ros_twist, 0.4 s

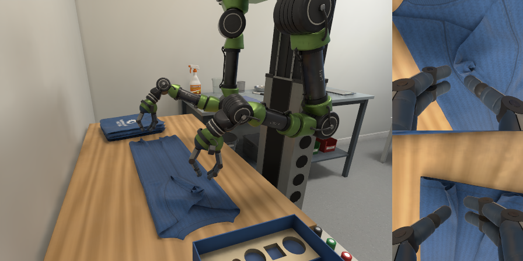R 492 -314 884, 17 1 -98, -94 -29 -17, 16, tips 0 -17 145, 12 16 146, -12 16 146. L 364 203 892, 12 0 -99, 93 -36 11, 16, tips 0 17 146, 12 -17 147, -12 -16 147. Base. Camera 593 803 1284, -30 -89 -35, -95 32 0

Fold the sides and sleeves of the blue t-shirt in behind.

right_twist: {linear: {x: 0.047, y: 0.016, z: -0.026}, angular: {x: 0.06, y: 0.01, z: 0.00}}
right_gripper: {position: 0.016}
right_thumb: {thumb_x: 0.000, thumb_y: 0.000, thumb_z: 0.000}
right_index: {index_x: 0.000, index_y: 0.000, index_z: 0.000}
right_middle: {middle_x: 0.000, middle_y: 0.000, middle_z: 0.000}
left_twist: {linear: {x: 0.071, y: -0.036, z: -0.032}, angular: {x: 0.01, y: 0.21, z: 0.08}}
left_gripper: {position: 0.017}
left_thumb: {thumb_x: 0.000, thumb_y: 0.000, thumb_z: 0.000}
left_index: {index_x: 0.000, index_y: 0.000, index_z: 0.000}
left_middle: {middle_x: 0.000, middle_y: 0.000, middle_z: 0.000}
cmd_vel: {linear: {x: 0.000, y: 0.000}, angular: {z: 0.000}}
